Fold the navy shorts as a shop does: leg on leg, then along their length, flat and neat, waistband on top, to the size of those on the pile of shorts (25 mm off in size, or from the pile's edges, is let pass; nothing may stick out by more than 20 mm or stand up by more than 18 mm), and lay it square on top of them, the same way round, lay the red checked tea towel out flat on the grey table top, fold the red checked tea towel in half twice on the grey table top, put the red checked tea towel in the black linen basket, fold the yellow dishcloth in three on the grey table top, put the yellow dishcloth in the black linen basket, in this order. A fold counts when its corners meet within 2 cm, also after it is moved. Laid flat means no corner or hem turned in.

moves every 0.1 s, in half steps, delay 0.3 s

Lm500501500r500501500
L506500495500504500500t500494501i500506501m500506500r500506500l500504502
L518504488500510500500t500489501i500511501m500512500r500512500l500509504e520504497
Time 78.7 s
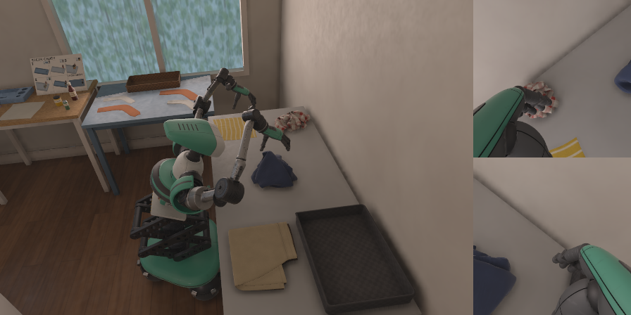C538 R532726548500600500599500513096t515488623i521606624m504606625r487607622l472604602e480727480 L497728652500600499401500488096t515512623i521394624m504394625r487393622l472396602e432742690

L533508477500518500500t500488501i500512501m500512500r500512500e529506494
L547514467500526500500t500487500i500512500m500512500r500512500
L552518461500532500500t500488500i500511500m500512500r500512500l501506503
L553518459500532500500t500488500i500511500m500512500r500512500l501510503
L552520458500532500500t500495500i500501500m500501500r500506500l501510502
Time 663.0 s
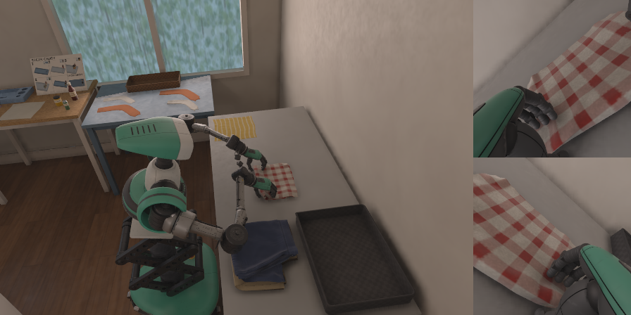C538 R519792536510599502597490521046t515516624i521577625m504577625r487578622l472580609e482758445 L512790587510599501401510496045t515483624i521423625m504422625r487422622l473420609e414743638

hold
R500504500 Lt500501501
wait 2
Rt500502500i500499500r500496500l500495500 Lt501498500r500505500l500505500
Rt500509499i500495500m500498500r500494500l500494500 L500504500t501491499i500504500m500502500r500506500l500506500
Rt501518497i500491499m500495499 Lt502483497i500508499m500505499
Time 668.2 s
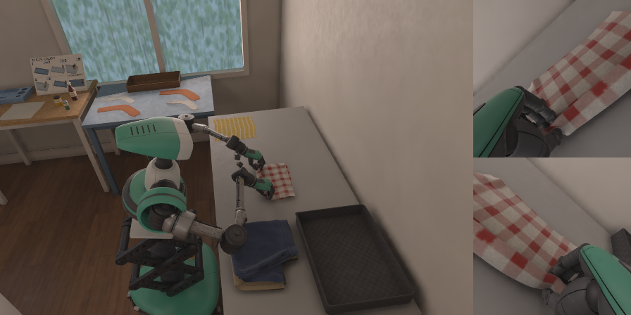C538 R519792536511599503597489521002t517544621i521561625m503560625r487556622l472557609e482759445 L512790587511599500401511496000t519454621i521439625m503439625r487443622l473443609e414743638

R500478500500500497500 L502480501
R500458500501500496500m501492497r500499499 L503460500500498497500m501508497r500502500
R503444500501502496500 L506444499500498493500i499517494r500502500
R506436499501502496500 L507440500500500493500
R510438500502500494500t501520490r500499500 L512440501501500496500t500482491
R517440500502500494500e510468502 L519442501501500496500m500507497l500501500
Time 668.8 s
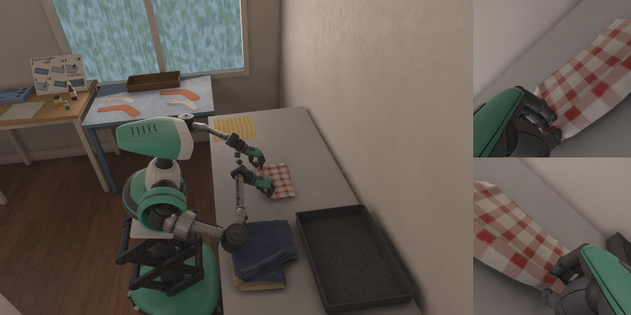C538 R519785536513599503597486521001t517544621i521561625m504559625r487555621l472557609e483756445 L512783587514599501401514496000t519454621i522439625m504441625r487444622l473443609e413742638

R520442499501500496500 L523442499499500494500r500502500
R523442499501500496500 L526444498499500494500
R526444498502500494500 L527444500501500496500
R528446498500500493500 L527444500502500494500
R530446499502500494500 L530446499500500493500
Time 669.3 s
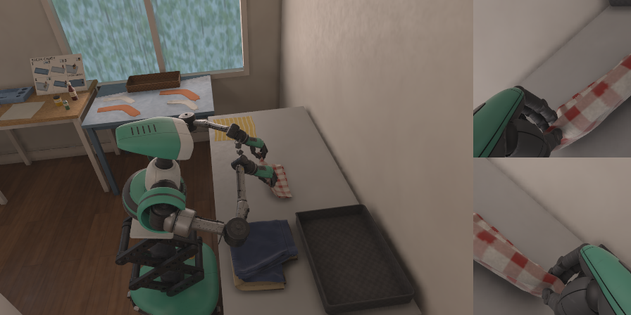C538 R524769536518598504596482521001t517544621i521561625m504559625r487555622l472557609e486749447 L518767587518598500402518496000t519454621i522439626m504442625r487445622l473444609e418741637

R530448499501500496500 L533448499500500493500e531492490
R531448498502500494500 L534448497
R533448494500500493500 L533448494502500494500
R533450491501500491500e502472497 L533450491500500493500
R534450487503500492500 L532450489501500491500
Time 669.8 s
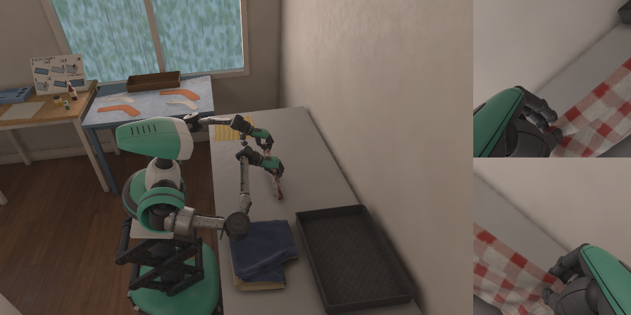C538 R532756536522597504595478521001t517544621i521561625m504559625r487555622l472557609e487744448 L525754587523597501403523496000t519454621i522439626m504442625r487446622l473444609e424740635

R533452484502500494500 L535452485501500491500
R535454481502500494500 L537454482500500493500
R537456479503500492500 L538456480500500493500
R539458476501500491500 L539458476500500493500
R539460476500500493500 L540460474500500493500
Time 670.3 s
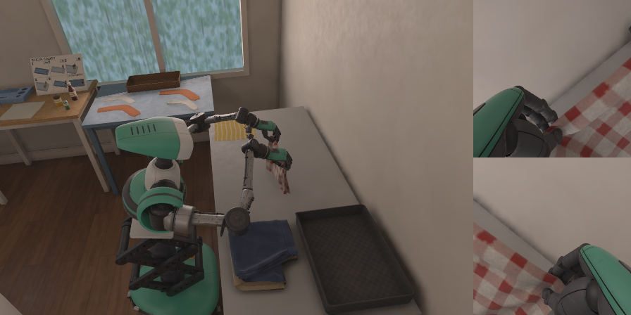C538 R541743533528596506594472520001t517544621i521561625m504559625r487555622l472557609e488737448 L535741584529596501404529496000t519454621i522439626m504442625r487446622l473444609e435738631

R541464473502500494500 L541464473500498493500
R542466471503500492500 L541468473500498493500
R545472468501500491500 L544474470501500491500
R546478466501500491500t501520491i499483494 L546480466501500491500
R546482466502500494500e496490485 L547482465500500493500e534486465
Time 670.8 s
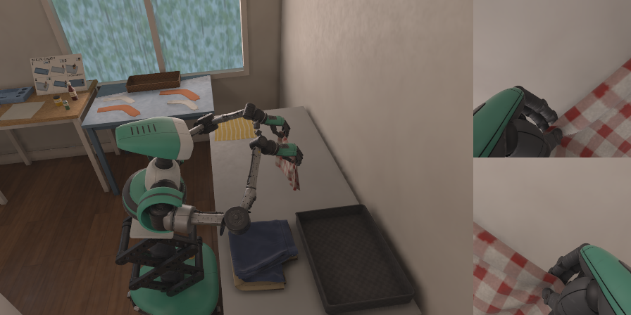C538 R553732526534594507592465520001t517544621i521561625m504559625r487555622l472557609e487733446 L547730577534594501406534496000t519454621i522439626m504442625r487446622l473444609e449735622

R545484463502500494500l500499500 L545484463499500494500
R545484461502500494500t501520490m500491496r500498500 L544486462500500493500
R543488460502500494500i499482493 L545488461500500493500
R544490458501502496500 L544490458
R542492458501502496500 L542494458501500496500
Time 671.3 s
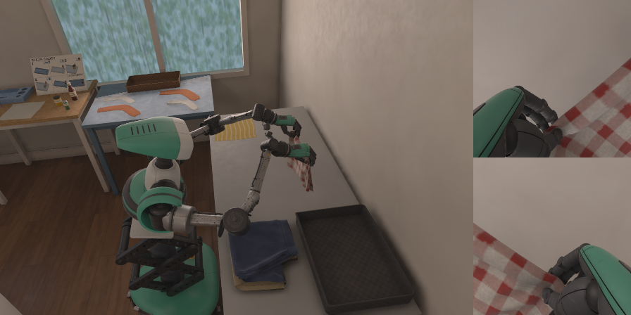C538 R565728518539592508590460520001t517544622i521561626m504559625r487555622l472556609e487731443 L558726569539592501408539496000t519454621i522439626m504442625r487446622l473444609e456732614

R534494465501500496500 L533496467502500494500
R525498476501500496500 L523496477
R511498488l500499500 L511496488500500497500
R502498497
hold
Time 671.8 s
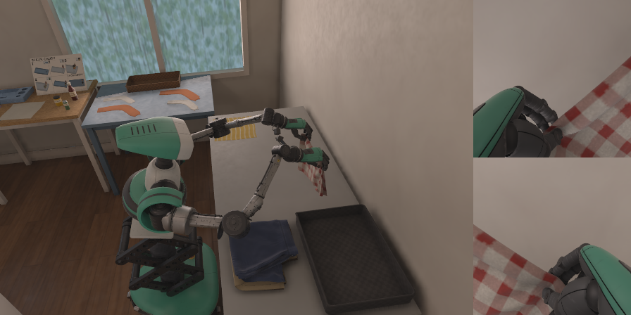C538 R576726508542590509588457519001t517544622i521561626m503559625r487554622l472556609e486731440 L569724559543590502410543496000t519454621i522439626m504442625r487446622l473444609e464730603

hold
L500500500
hold
hold
hold
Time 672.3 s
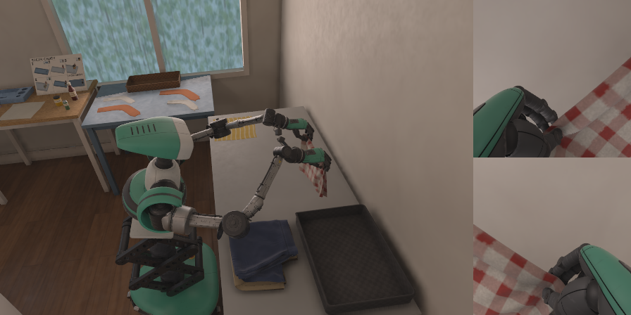C538 R577726507543590509588456519001t517544622i521561626m503559625r487554622l472555609e486731439 L570724558543590502410543496000t519454621i522439626m504442625r487446622l473444609e465730601

hold
B500498500
B501491500
B501481500
B502470500
